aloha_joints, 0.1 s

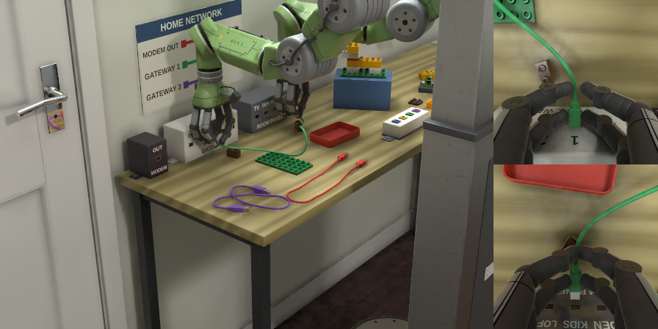R joints -14 -14 47 59 142 114 63, 451 -103 54, -3 0 -100, -6 100 0, 0, tips 18 -2 147, 18 7 147, -18 11 146, -18 -12 145. L joints -4 -6 35 64 39 -117 -47, 480 168 53, -2 0 -100, 1 100 0, 6, tips 18 12 145, 18 -10 145, -18 -15 146, -18 14 145. Torso joints 810. Base. Camera -726 1356 756, 62 -67 -42, -74 -67 -2
[-0.074, -0.099, 0.619, 1.114, 0.679, -2.034, -0.826, 0.04, 0.018, 0.012, 0.145, 0.018, -0.010, 0.145, -0.018, -0.015, 0.146, -0.018, 0.014, 0.145, -0.248, -0.240, 0.817, 1.028, 2.485, 1.997, 1.095, 0.00, 0.018, -0.002, 0.147, 0.018, 0.007, 0.147, -0.018, 0.011, 0.146, -0.018, -0.012, 0.145, 0.810, 0.000, 0.000, 0.000]

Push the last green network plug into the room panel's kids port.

[-0.074, -0.103, 0.623, 1.119, 0.680, -2.037, -0.824, 0.24, 0.018, 0.022, 0.147, 0.018, -0.023, 0.147, -0.018, -0.021, 0.147, -0.018, 0.022, 0.147, -0.249, -0.245, 0.819, 1.032, 2.483, 1.998, 1.096, 0.00, 0.018, 0.033, 0.120, 0.018, -0.039, 0.107, -0.018, -0.034, 0.110, -0.018, 0.032, 0.112, 0.810, 0.000, 0.000, 0.000]
